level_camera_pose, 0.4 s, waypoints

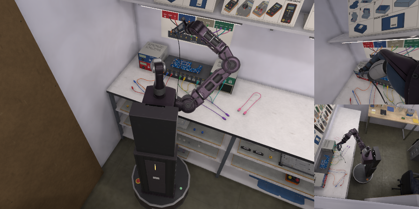R 85 710 1203, -76 58 28, 35 0 94, 6, tips 13 27 106, 14 47 107, 3 45 107, -10 38 102, -23 40 92. Base. Camera 2125, -2 76 65, 100 3 0
R521677551424558528535500594006t500500500i500500500m500500500r500500500l500500500 B500500500

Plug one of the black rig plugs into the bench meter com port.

R521700554435567537550500587000t502531487i502480492m501490495r500499499
